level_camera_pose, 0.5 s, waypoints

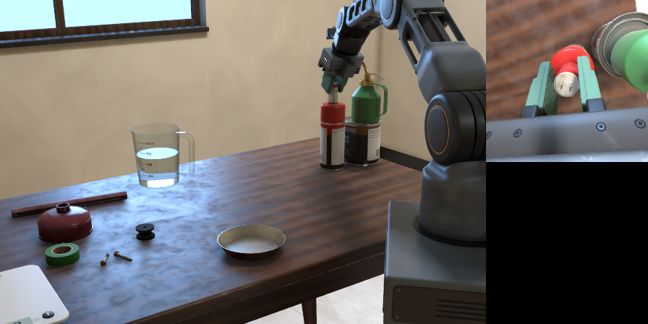R 227 296 1593, -20 88 42, 91 1 41, 25. Camera 521, -1 30 95, 100 2 0
R557574648480588542591501541025

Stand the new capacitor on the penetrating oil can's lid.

R557575648480588543591501541050
